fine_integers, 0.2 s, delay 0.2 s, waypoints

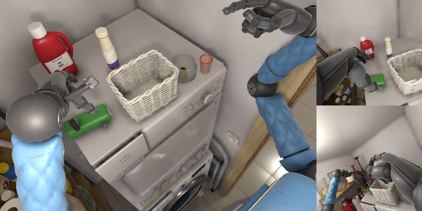R 326 -200 1989, 9 97 -22, 92 1 40, 0, tips 35 77 94, 30 110 120, 6 40 65, -13 38 60. L 534 129 1889, 19 -34 -92, -98 -3 -19, 84, tips 17 4 123, 28 -97 125, 6 -97 125, -17 -97 121. Camera 137 153 2294, 49 -29 -82, -63 -77 -10
32624,-20015,198927,-11952,-16751,-14214,0,3546,7716,9441,2957,11039,12037,560,3995,6465,-1304,3783,5960,53394,12913,188865,20997,-21114,5782,8401,1696,358,12339,2817,-9705,12484,560,-9682,12455,-1709,-9706,12099

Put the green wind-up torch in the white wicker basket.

32635,-20025,198927,-11943,-16762,-14222,0,3596,7710,9507,2922,11036,12040,560,3998,6508,-1303,3713,6019,59408,13114,181996,20117,-24181,3866,8429,1705,384,12334,2800,-9629,12422,560,-9662,12453,-1757,-9732,12104
